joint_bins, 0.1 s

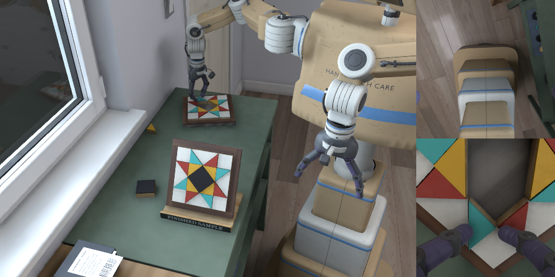R joints 90 136 -117 75 -64 7 42, -121 -682 872, 0 0 -100, 98 -20 0, 24, tips 0 -21 146, 0 20 147. L joints 122 -13 -108 81 -69 34 -84, 347 -10 1073, 0 0 -100, 0 -100 0, 126, tips 0 75 146, 0 -74 147. Torso joints 560. Base. Camera 1073 118 1730, -67 -43 -60, -52 85 -3

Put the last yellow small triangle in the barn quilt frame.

124 129 133 131 126 129 129 49 128 128 128 128 128 128 128 128 128 128 128 128 128 255 128 128 128 128 128 128 128 128 128 128
